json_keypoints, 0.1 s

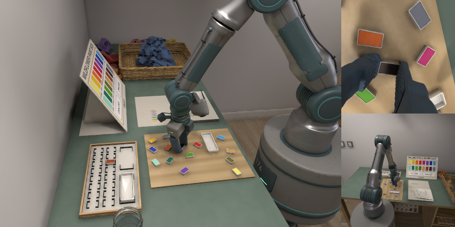R 449 -124 23, -16 -18 -97, -66 -71 25, 28. Base. Camera 651 634 671, -16 -82 -55, -98 17 4
{"arm": {"points": [468.7, -102.3, 139.3, 464.8, -107.1, 17.1, 433.3, -141.4, 28.9]}, "base": [0.0, 0.0, 0.000]}

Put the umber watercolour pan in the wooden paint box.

{"arm": {"points": [468.6, -102.5, 145.0, 463.5, -108.5, 23.2, 434.2, -140.5, 34.2]}, "base": [0.0, 0.1, 0.000]}
